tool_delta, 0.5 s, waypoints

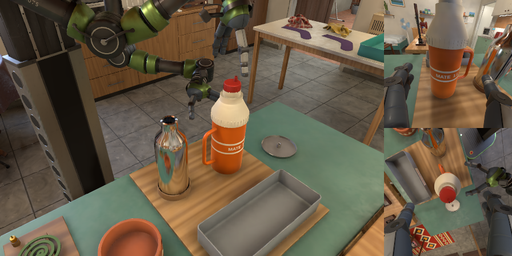R 98 274 678, 0 100 0, -34 0 94, 126, tips 0 -75 146, 12 74 147, -12 74 147. L 62 493 772, 37 19 -91, -93 0 -37, 126, tips 0 75 145, 12 -74 147, -12 -74 147. Base. Camera 1520, -1 59 81, 100 1 0

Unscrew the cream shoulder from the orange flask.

R495498540500500536472t500518499i500482499m500482499 L491491560500500501493t500493501i500507500m500507500 B500500500
